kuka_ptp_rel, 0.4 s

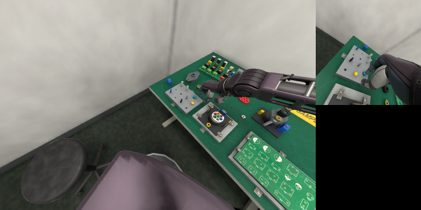R joints 106 34 -114 114 76 -38 34, 469 4 864, 0 0 -100, 58 81 0, 7, tips 13 25 104, 13 53 106, 6 37 62, -8 33 56, -18 33 50. Torso joints 547. Base. Camera 111 34 1255, 47 28 -84, 51 -86 0

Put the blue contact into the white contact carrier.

PTP_REL {A1 -6.02, A2 -15.25, A3 6.72, A4 -17.99, A5 19.20, A6 -0.59, A7 -28.12}
GRIP(7.5)
